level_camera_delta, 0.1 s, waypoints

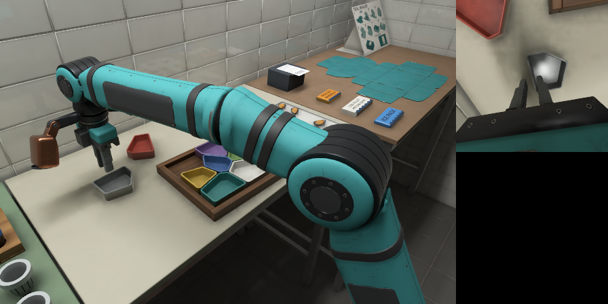R -307 480 641, 0 100 0, 73 0 -68, 20. Camera 539, 0 57 82, 100 0 0

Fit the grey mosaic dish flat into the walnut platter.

R501521501
